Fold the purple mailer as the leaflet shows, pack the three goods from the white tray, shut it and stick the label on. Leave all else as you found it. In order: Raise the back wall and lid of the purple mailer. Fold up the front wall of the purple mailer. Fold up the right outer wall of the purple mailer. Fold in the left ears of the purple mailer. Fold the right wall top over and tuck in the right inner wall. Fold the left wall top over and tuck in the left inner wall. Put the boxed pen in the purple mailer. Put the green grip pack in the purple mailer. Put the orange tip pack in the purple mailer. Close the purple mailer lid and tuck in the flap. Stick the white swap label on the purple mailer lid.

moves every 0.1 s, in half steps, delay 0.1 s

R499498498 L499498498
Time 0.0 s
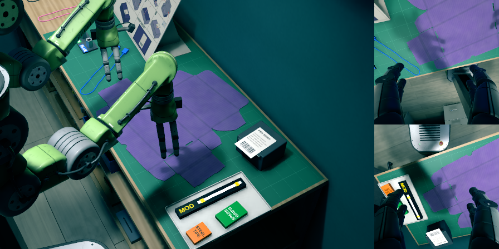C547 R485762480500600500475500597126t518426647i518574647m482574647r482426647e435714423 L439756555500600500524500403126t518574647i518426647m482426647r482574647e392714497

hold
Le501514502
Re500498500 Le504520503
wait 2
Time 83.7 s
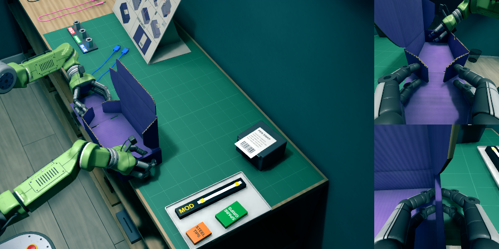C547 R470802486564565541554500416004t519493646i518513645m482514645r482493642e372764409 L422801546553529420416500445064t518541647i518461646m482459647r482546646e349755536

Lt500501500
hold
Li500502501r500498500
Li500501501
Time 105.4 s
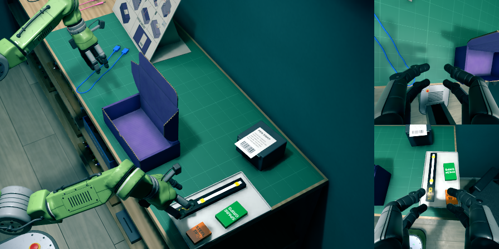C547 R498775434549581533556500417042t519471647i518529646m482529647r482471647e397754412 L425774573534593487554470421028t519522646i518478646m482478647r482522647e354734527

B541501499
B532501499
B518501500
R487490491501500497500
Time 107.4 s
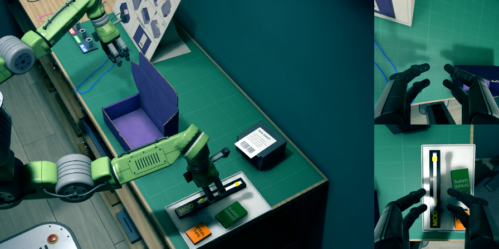C547 R519791453516598509550500414041t519472647i518529646m482529647r482471647e436742431 L442775583534593487554470421028t519522646i518478646m482478647r482522647e369734536

R499508503496502506500
hold
hold
hold
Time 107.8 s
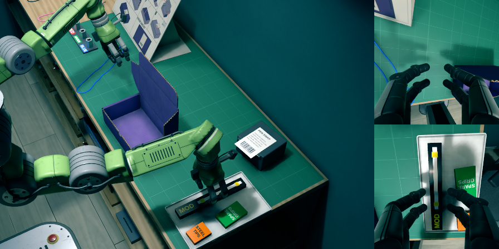C547 R519794454510599506549500413041t519472647i518529646m482529647r482471647e438741432 L441775583534593487554470421028t519522646i518478646m482478647r482522647e368734536

R500500500
R500510500
R499528498
R496540497
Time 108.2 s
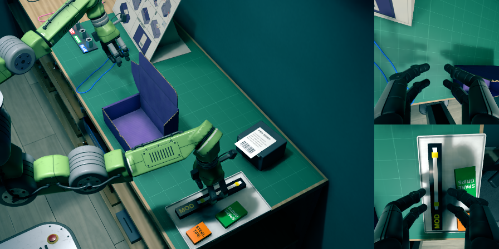C547 R519795454510599506549500413041t519472647i518529646m482529647r482471647e438742432 L441775583534593487554470421028t519522646i518478646m482478647r482522647e369734536

R496540497
R497532499
R497522499
R500512500t500506500i500495500m500494500r500506500
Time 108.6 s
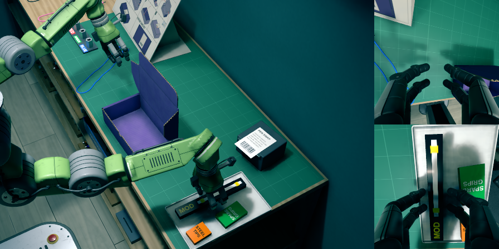C547 R519803454510599506549500413041t519472647i518529646m482529647r482471647e437745432 L441775583534593487554470421028t519522646i518478646m482478647r482522647e368734536

R497506499i500489500m500489500r500511500
R497502499t500506500r500505500
Rt500506500i500495500m500495500r500506500
Rt500504499i500497499m500496499r500505499
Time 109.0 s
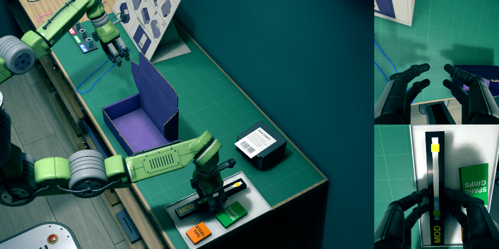C547 R519804454510599506549500413029t519477647i518522647m482522647r482477647e437745432 L441775583534593487554470421028t519522646i518478646m482478647r482522647e369734536

Rt500508497i500491496m500490496r500512496
Rt500512495i500484493m500483493r500518493
Ri500483494m500482494
R497496499m500483494
R497488499
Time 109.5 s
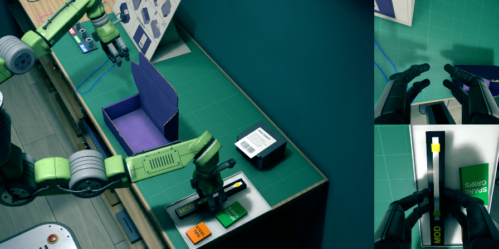C547 R519804454510599506549500413026t519479646i518521646m482521646r482479646e437745432 L441775583534593487554470421028t519522646i518478646m482478647r482522647e369734536

R497472499
R497454499
R499456498
R499474498
